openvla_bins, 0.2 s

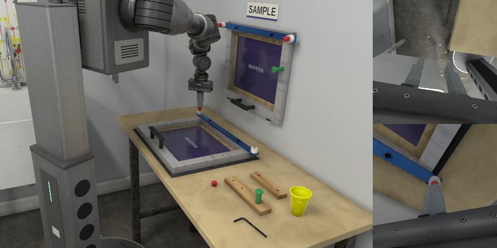R 66 -95 1635, -3 93 37, -94 -15 31, 0. L -355 -223 1680, -3 93 38, 35 36 -86, 40. Base. Camera 602, 3 -93 -37

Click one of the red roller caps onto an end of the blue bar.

121 119 114 128 128 128 0 128 128 128 128 128 128 94 128 128 128
